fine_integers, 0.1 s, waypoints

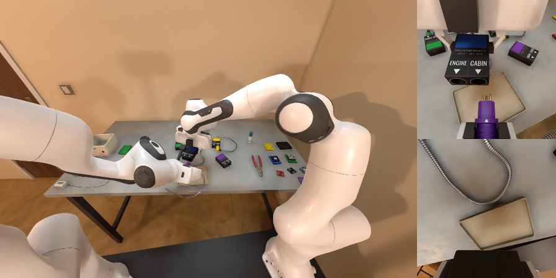R 528 0 988, -21 12 -97, -47 -88 -1, 60. L 397 40 1001, 67 -36 -65, -47 -88 1, 21. Camera -78 -12 1528, 79 -11 -61, -13 -99 0
52765,-41,98845,-29615,7421,3617,5986,39714,4015,100119,25947,-6418,11974,2148

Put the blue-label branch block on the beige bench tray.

52664,-743,99246,-29622,7520,3683,4985,40747,4176,100021,25962,-6468,11961,0
